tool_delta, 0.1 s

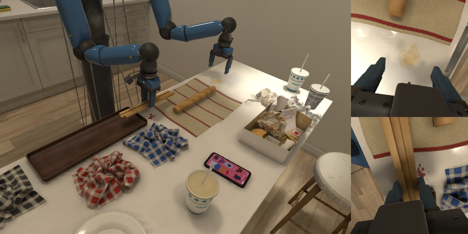R -67 575 805, 0 100 -1, 73 -1 -69, 35. L 285 543 1129, 0 100 0, -73 0 68, 94. Base. Camera 1560, 6 63 78, 100 -9 0

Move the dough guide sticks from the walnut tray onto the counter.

R542503500500501500495 B500500500
